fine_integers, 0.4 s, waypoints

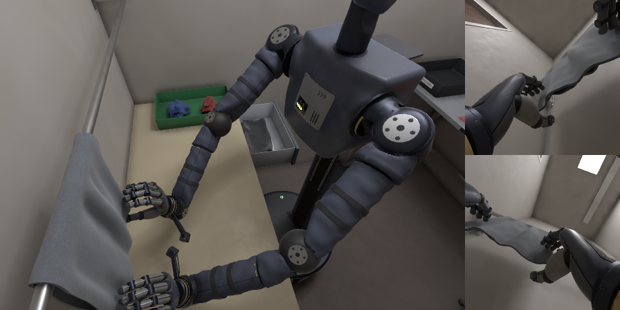R 665 56 1115, 84 18 50, -53 12 84, 65, tips 15 6 125, 21 87 126, 4 85 125, -12 88 122, -27 84 110. L 704 236 1114, 85 4 53, 53 -13 -84, 63, tips 15 -8 124, 21 -87 126, 4 -85 125, -12 -86 122, -27 -89 109. Base. Camera 551 403 1636, -27 -59 -76, -91 42 0
66496,5563,111468,6106,9707,13959,6508,1494,598,12462,2098,8694,12553,411,8518,12533,-1239,8776,12187,-2660,8443,11047,70373,23638,111423,-8824,7163,-15131,6305,1523,-820,12431,2115,-8720,12551,395,-8530,12511,-1244,-8571,12155,-2746,-8867,10933,0,0,0

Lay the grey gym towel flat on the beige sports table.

66498,5570,111474,6164,9728,13950,5171,1495,1229,12462,2096,7931,12553,414,7692,12535,-1237,8001,12187,-2752,8596,10917,70375,23635,111426,-8866,7170,-15108,4893,1523,-1522,12432,2113,-7943,12550,398,-7703,12514,-1242,-7741,12155,-2776,-8617,10888,-3,0,0
